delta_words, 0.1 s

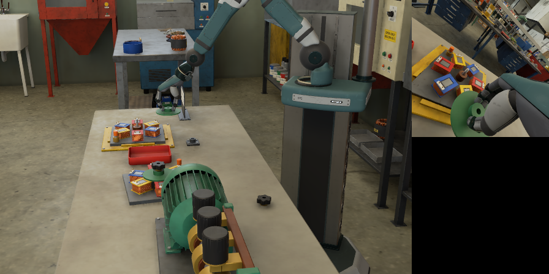R -156 570 1970, 0 100 0, -98 0 17, 26, tips 15 25 124, 21 66 125, 4 68 125. Base. Camera 681, 0 33 94, 100 1 0

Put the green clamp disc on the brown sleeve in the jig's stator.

R left 62 up 15 near 26 ccw 3 close 15t502518495i500489497m500495499 B500500500
